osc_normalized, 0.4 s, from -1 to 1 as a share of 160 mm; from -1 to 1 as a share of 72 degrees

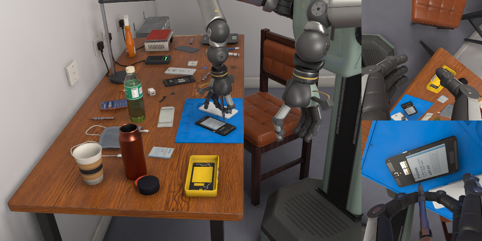R 417 -165 58, -7 0 -100, 13 -99 -1, 5, tips 0 -13 129, 23 81 144, 0 10 131, -23 81 144. L 472 291 216, 18 0 -98, 98 -2 18, 52, tips 0 36 145, 23 -34 146, 0 -34 146, -23 -34 146. Base. Camera 1056 971 770, -33 -80 -49, -90 42 -8

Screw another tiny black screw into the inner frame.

[-0.024, 0.006, 0.000, -0.005, 0.007, -0.707, 1.00, 0.000, 0.000, 0.000, 0.000, 0.000, 0.000, 0.000, 0.000, 0.000, 0.000, 0.000, 0.000, 0.000, 0.000, 0.000, 0.000, 0.000, 0.000, 0.17, 0.000, 0.000, 0.000, 0.000, 0.000, 0.000, 0.000, 0.000, 0.000, 0.000, 0.000, 0.000, 0.000, 0.000, 0.000]
